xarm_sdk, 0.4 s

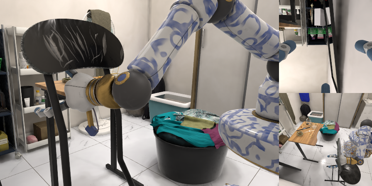R 474 548 755, 98 9 -17, 0 88 48, 111, tips 0 -63 146, 55 32 147, -54 32 147. Base. Camera -38 794 875, 66 -72 -21, -74 -68 2
arm.set_servo_cartesian([474.1, 547.6, 755.1, 109.6, 59.2, 112.5])
arm.set_gripper_position(661)
arm.move_thumb(0.0, -63.4, 146.4)
arm.move_index(54.8, 31.9, 147.1)
arm.move_middle(-54.4, 31.7, 146.7)
base.move(0.0, 0.0, 0.0)

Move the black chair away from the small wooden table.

arm.set_servo_cartesian([480.0, 548.9, 751.6, 110.1, 58.7, 113.4])
arm.set_gripper_position(665)
arm.move_thumb(0.0, -64.0, 146.2)
arm.move_index(54.5, 32.1, 147.0)
arm.move_middle(-55.1, 32.2, 146.7)
base.move(0.1, 0.0, 0.0)
